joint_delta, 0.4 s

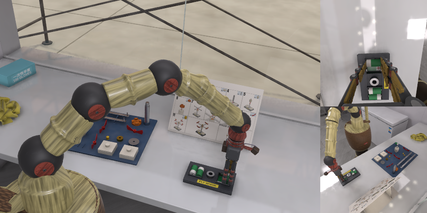R joints 44 46 23 64 0 46 -137, 549 -505 55, 1 0 -100, -100 -5 -1, 48. Torso joints 261. Base. Camera -560 -587 1094, 78 29 -55, 37 -93 4

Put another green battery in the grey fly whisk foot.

R500504501498500498500511 B500500500
